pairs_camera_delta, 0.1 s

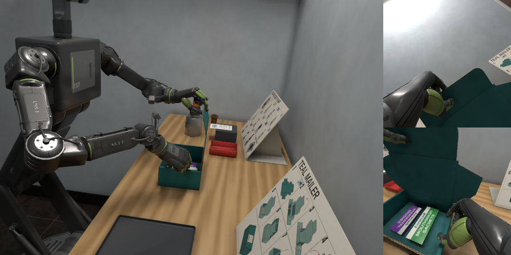R -49 141 1138, -3 62 78, 99 11 -5, 27, tips 17 18 124, 15 76 125, 6 43 75, -10 40 66, -21 39 60. L 52 -66 1197, 71 70 -7, -61 66 44, 0, tips 16 -35 123, 17 -54 122, 6 -43 72, -10 -40 64, -21 -39 57. Base. Camera 1394, 8 -94 -32

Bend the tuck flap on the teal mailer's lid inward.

R: position x=-1 y=+4 z=+0 rotation rx=-0.3 ry=-0.1 rz=+0.4 grip=+1 thumb thumb_x=-5 thumb_y=-1 thumb_z=+0 index index_x=+0 index_y=+0 index_z=+0 middle middle_x=+0 middle_y=+0 middle_z=+0 ring ring_x=+0 ring_y=+0 ring_z=-1 little little_x=+0 little_y=+0 little_z=+0 | L: position x=-2 y=+5 z=+2 rotation rx=-3.0 ry=+2.4 rz=-7.9 thumb thumb_x=+3 thumb_y=-29 thumb_z=-14 index index_x=+4 index_y=+22 index_z=-10 middle middle_x=+0 middle_y=+0 middle_z=-3 ring ring_x=+0 ring_y=+0 ring_z=-3 little little_x=+1 little_y=-1 little_z=-3 | base forward=+0 left=+0 turn_left=+0.0
